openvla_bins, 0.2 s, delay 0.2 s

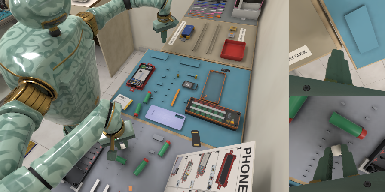R -81 181 610, 10 62 78, -96 27 -10, 17. L 111 -318 945, 9 62 78, -91 37 -19, 0. Base. Camera 610, -9 -63 -77

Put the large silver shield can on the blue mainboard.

130 98 148 127 113 111 34 128 128 128 128 128 128 0 128 128 128
